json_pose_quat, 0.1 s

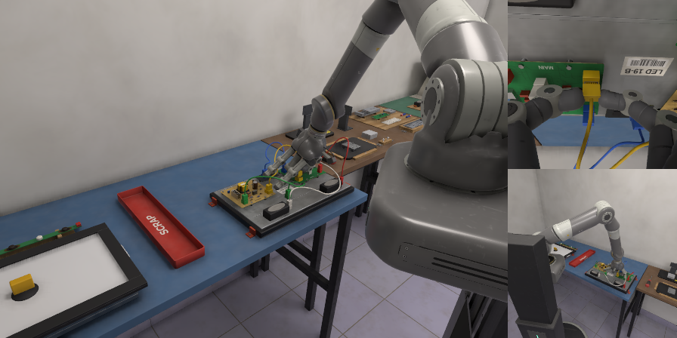R 445 -480 866, 30 -13 -95, 45 89 2, 13, tips 0 -20 157, 30 126 155, 0 16 159, -30 126 156. Base. Camera 145 576 1447, 36 -81 -46, -91 -42 3
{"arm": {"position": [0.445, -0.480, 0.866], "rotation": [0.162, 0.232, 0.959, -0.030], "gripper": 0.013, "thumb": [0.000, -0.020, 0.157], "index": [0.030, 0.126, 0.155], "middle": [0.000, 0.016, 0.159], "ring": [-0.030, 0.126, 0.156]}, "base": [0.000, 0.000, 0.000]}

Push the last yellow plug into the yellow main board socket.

{"arm": {"position": [0.444, -0.479, 0.856], "rotation": [0.160, 0.233, 0.959, -0.028], "gripper": 0.000, "thumb": [0.000, -0.002, 0.146], "middle": [0.000, -0.015, 0.139]}}
